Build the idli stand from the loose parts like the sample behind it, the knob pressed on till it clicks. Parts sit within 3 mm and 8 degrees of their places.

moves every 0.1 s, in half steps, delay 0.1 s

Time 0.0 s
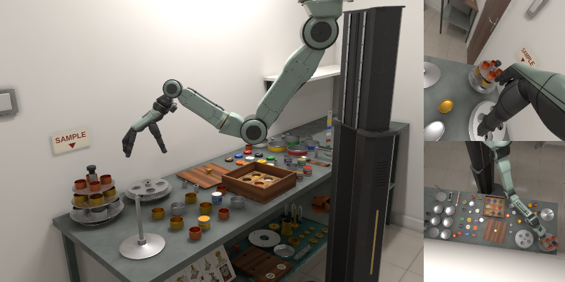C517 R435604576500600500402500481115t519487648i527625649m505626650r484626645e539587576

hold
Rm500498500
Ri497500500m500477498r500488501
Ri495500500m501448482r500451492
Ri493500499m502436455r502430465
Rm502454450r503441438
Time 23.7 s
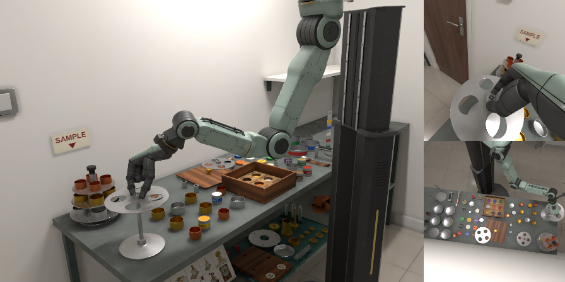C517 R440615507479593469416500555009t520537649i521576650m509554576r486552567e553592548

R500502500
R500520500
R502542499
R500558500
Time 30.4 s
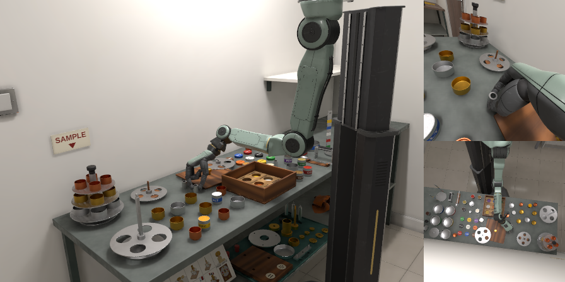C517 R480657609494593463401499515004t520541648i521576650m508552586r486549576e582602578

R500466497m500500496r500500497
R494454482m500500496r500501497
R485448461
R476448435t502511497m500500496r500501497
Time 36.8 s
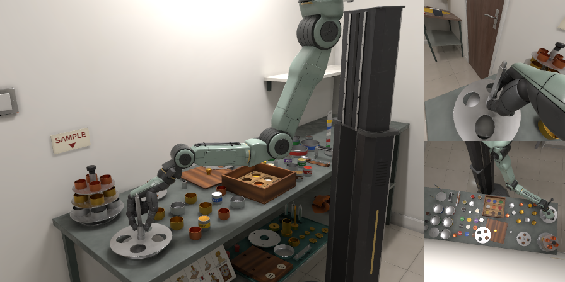C517 R440645507493592462401499515007t520539649i521577650m508554576r486551568e556595556

R501494502
R503482518t500495500i499505500m500500501r500500501
R508472540t500490500i499508500m500501504r500498505
R519468561506498498500t500487500i499511500m500499505r500499506
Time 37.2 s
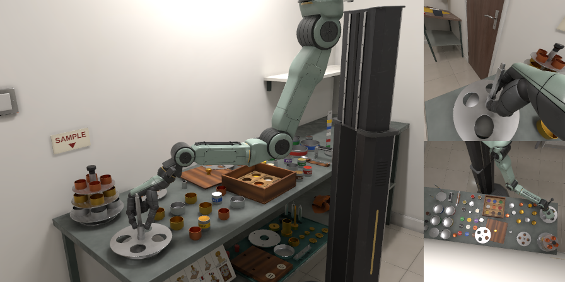C517 R440643509493593463401499515010t520537649i520579650m508554576r486551568e557595556

R528470577515498496500t500487500i500511500m500499509r500499506
R536488586525498496500t500488500i500511500m500500507r500499506
R539504591531496494500t500488500i500511500m500500507r500499505
R543516593534494494500t500488500i500511500r500499504
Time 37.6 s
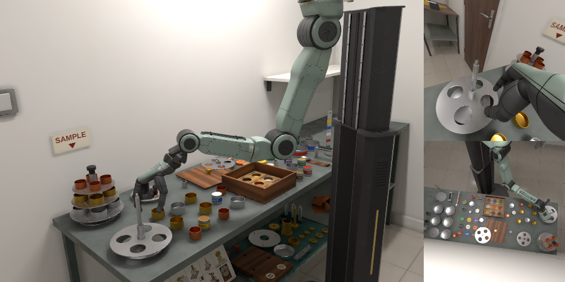C517 R446638525495596472401499514032t520522649i520593650m508553585r486550575e562598561

R542520591536494495500t500490500i500509500m500499503
R543522593538496494500i500505500
R544524590536496495500i500501500r500500501
R541530587534496494500
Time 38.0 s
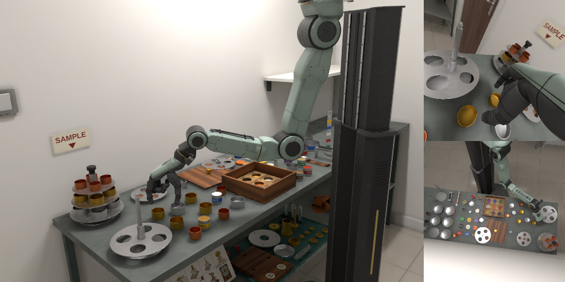C517 R455642546499600498401499510050t520509649i520604650m508552589r486549579e570600564

R538532579529496495500
R527532558520496497500
R516532533512498499500
R505520514507500500500
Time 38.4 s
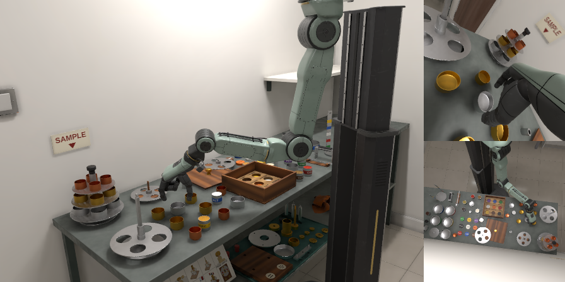C517 R464648564501598518400500507051t520508649i520604650m508552590r486549580e578602566

hold
hold
hold
hold
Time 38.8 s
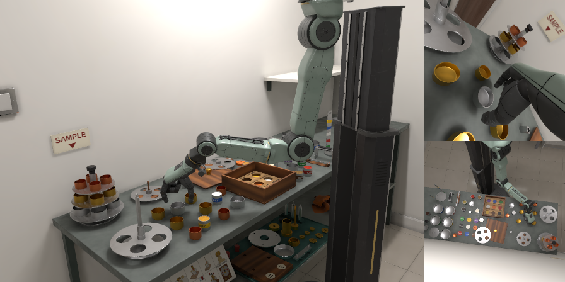C517 R464651566501598521400500507051t520508649i520604650m508552590r486549580e579602566

R500512493t500504500i500498500
R499524488t500505500i500496500
R499524486t500505500
R499518486t500504500i500496500
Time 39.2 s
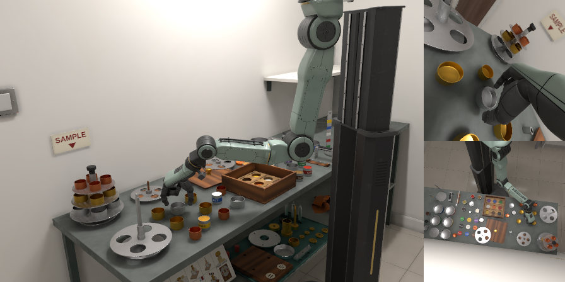C517 R464654564502598521400500507046t520512649i520601650m508552590r486549580e579602566

R500514493t500504500i500496500
R500510500t500504500i500496500
Rt500504500i500496500
R500502500t500504500i500495500
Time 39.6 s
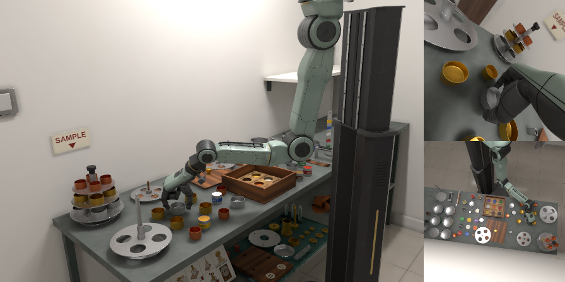C517 R464657563502598521400500507039t520516649i520597650m508552590r486549580e579602566

Rt500504500i500495500
Rt500504500i500495500
R500500500t500500499i500498500
Rt500504499i500495499m500500499r500500499
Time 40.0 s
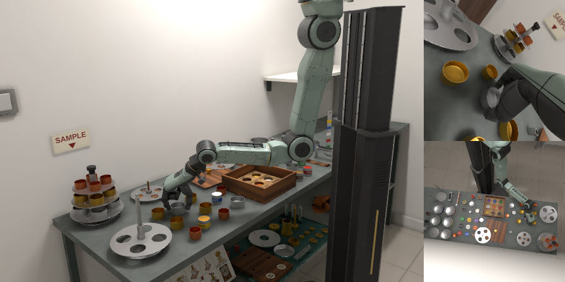C517 R464657563501598521400500507034t519519649i520593650m508552590r486549580e579602566

R500498500t501508499i501491499m500499496r500500496
R500484500t501510499i501490498
R500468497t501510499i501491499m500500496r500500496
R499456483500498500500t501511499i501490499m500500496r500500497
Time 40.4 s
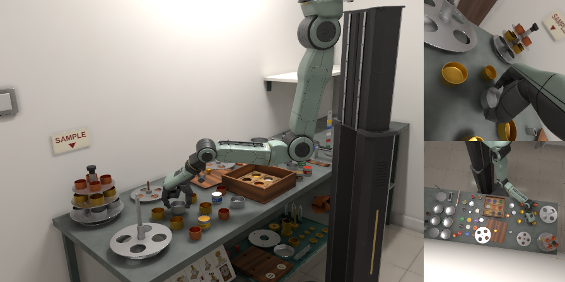C517 R464655563501598521400500507032t519519648i520591650m508552586r486549576e579602566

R497450460m500500496r500500497
R494460429500496500500m500500496r500501497
R491474406
R491486393499494498500m500500496r500501497
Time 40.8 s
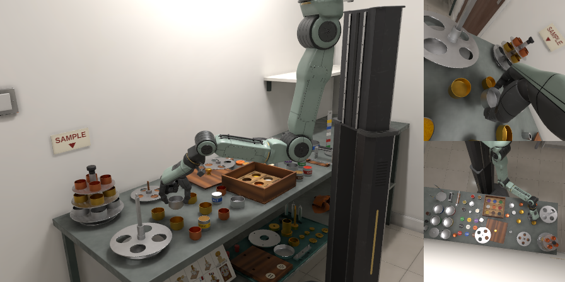C517 R463646551500598521400499505032t520520648i520591650m508552581r486549572e576601564

R492492390499492498500
R491496393500494500500m500501497r500501497
R490496392498494501500
R492498390499492498500
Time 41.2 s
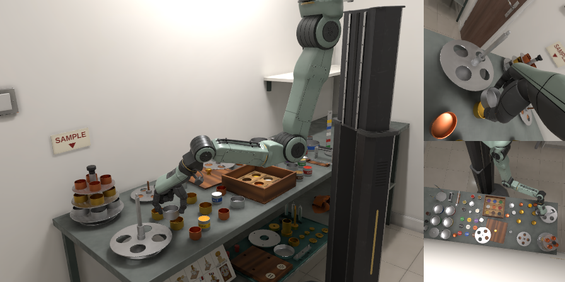C517 R461644527500598522400500500033t520520648i520591650m508552577r486550569e569599557

R491498393499492498500m500501499r500501499
R489496393498494501500
R484496394498494501500
R467496401500492500500
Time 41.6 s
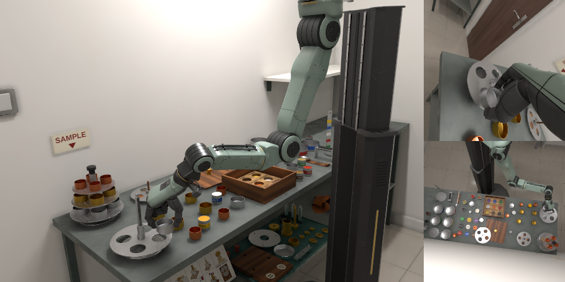C517 R459644503499598521400500495033t520520648i520591650m508554576r486552568e561595547

R450496415497494500500
R430496458497494500500
R418502502
R436516519498496501500
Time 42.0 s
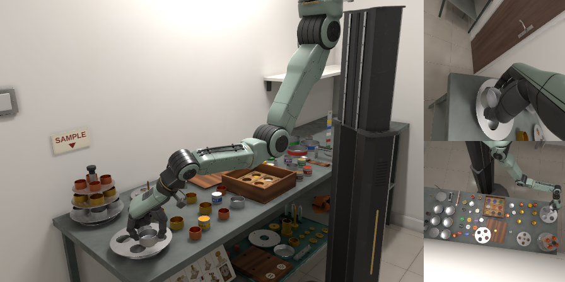C517 R447643489499598522400501491033t520520648i520591650m508554576r486552568e549586535

R464524515
R486518508
hold
hold
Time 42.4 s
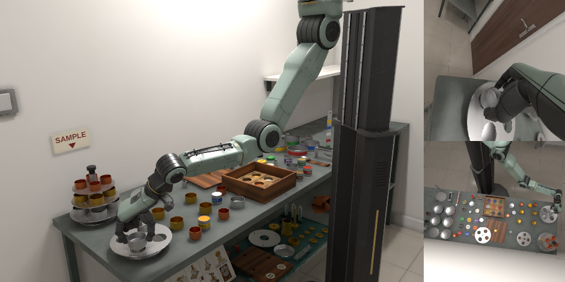C517 R439647491498598521401500489033t520520648i520591650m508554576r486552568e542581534

hold
hold
hold
R500504500498500501500
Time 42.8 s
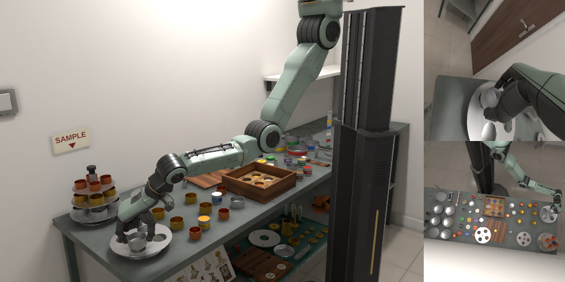C517 R439647491498598521401500489033t520520648i520591650m508554576r486552568e542582534

R500508500
R500512500
R500514500
R500512500
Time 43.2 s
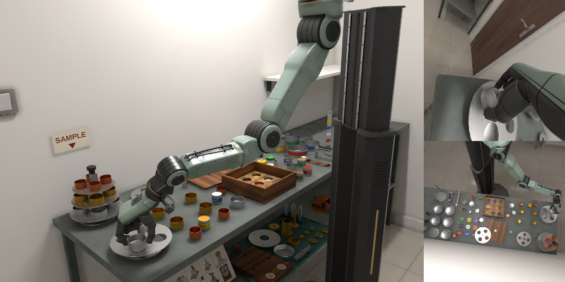C517 R439649491497598520401499489033t520520648i520591650m508554576r486552568e542582534

R500508500
hold
R503502500
hold
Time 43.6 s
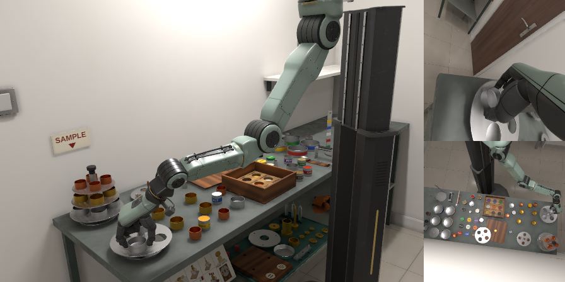C517 R439651491497598520401499489033t520520648i520591650m508554576r486552568e542582534

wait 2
Rt500505499i501495499
R500498500497500500500t499500500i500499500
Rt500499500i500501500
R500498503500500500500
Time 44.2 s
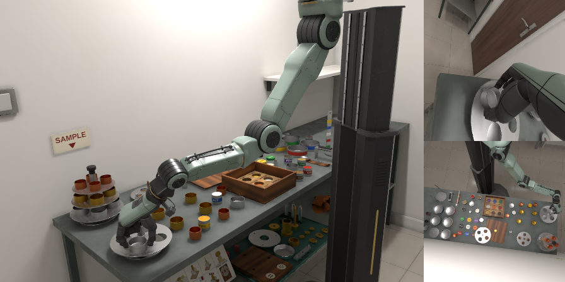C517 R440651491497598519401499489034t519519648i520592650m508554576r486552568e542582534

R500496500t501499500i500501500
R500492500t500499500i500501500
R500474500t500495500i500505500m500500501r500500501
R507458500t500492500i500508500m500499506r500498505
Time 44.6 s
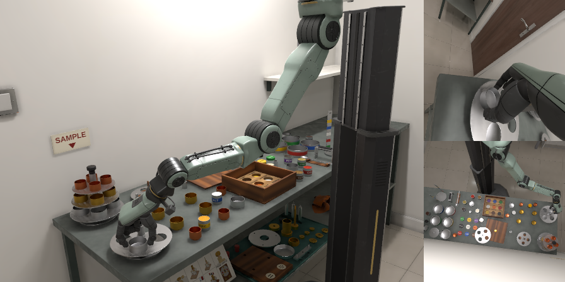C517 R440650491497598519401499489036t520518649i520593650m508554576r486552568e542582535

R535460493493496500500t500491500i500510500m500500507r500499506
R566474490489494499500m500500507r500499506
R577490509487492500500m500500507r500499506
R577502534484492499500m500499506r500498505
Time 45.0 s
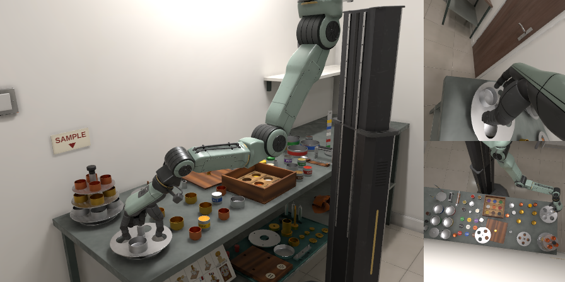C517 R447642490497599515401499487050t520509649i520603650m508553583r486550574e550588538

R575510559483490498500r500499504
R568510579483490498500
R563508593480488497500m500500501
R561506597479488496500
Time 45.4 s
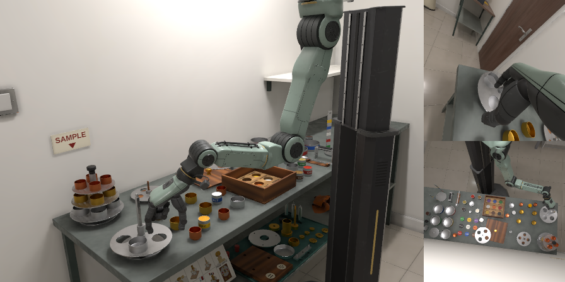C517 R463643501496600503402497480051t520508649i520604650m508552589r486549579e568598553

R560506598479488496500
R558508596479486496500
R558508592478486494500
R557506587480488493500
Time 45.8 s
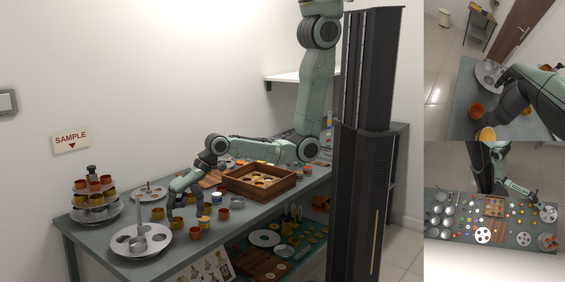C517 R476644521499599486405495471051t520508649i520604650m508552589r486549579e586603566

R556506583481488495500
R555506579481488495500
R556506576482488493500
R557506575484488492500
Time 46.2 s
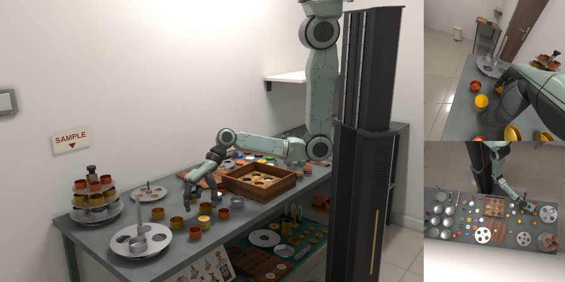C517 R489645539504596471408492463051t520508649i520604650m508552589r486549579e598603568

R560506575484488492500
R563508575484488492500
R566508576484490492500
R566510576484490492500
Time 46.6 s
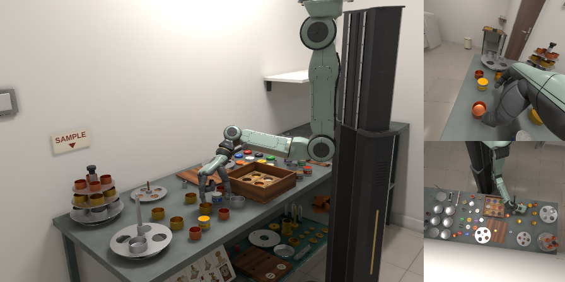C517 R502645555511591459411491456051t520508649i520604650m508552589r486549579e601603566

R567516575487488493500
R563520570488488491500
R547526552491492492500
R527528532495494494500
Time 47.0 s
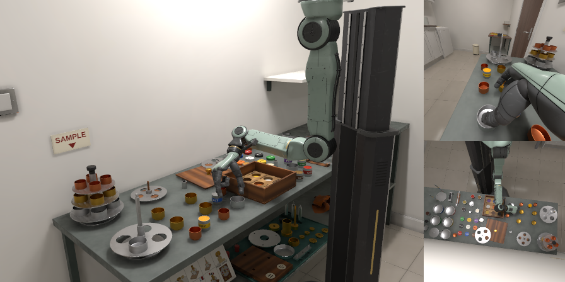C517 R517648571517585450414488450051t520508649i520604650m508552589r486549579e598603565

R514518515
hold
hold
hold
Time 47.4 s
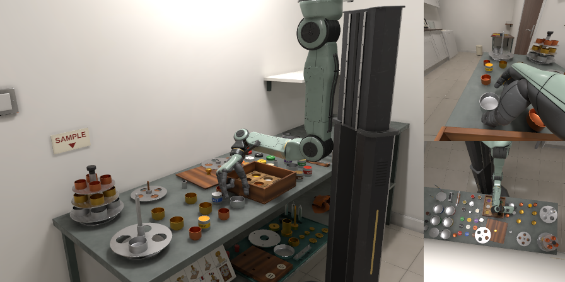C517 R521651575520583448415489449051t520508649i520604650m508552589r486549579e596603566

hold
R500512497t500504500i500497500
R505524494t500506500i500496500
R507524490i500496500
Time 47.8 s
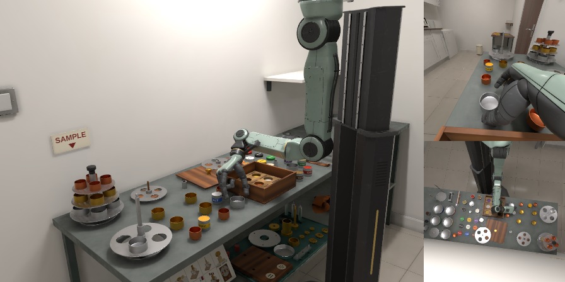C517 R521652575521583449415489448050t520508649i520604650m508552589r486549579e596603566

R506518491t500505500i500496500
R502514496t500505500i500495500
R500510500
R500506500t500504500i500495500
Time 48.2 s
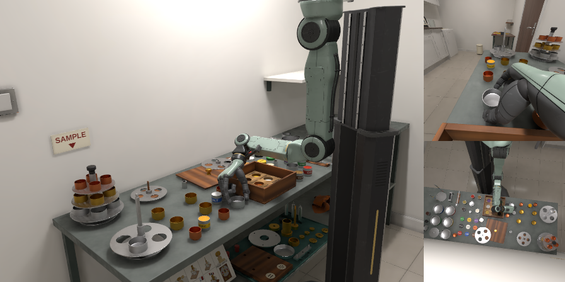C517 R522657573521583449415489448041t520515649i520598650m508552589r486549579e597603565

Rt500504500i500495500
R500502500i500495500
Rt500503500i500495500
Rt500502500i500497500
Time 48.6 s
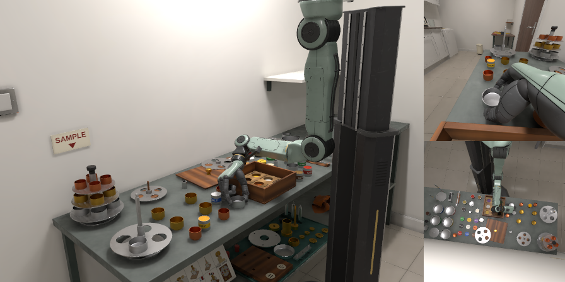C517 R522658573521583449415489448034t520519649i520593650m508552589r486549579e597603566

Rt500506499i501494499m500500497r500500498
R500498500t500510499i501490499m500499496r500500496
R500484500
R499470498t500511499i501489499m500500496r500500497
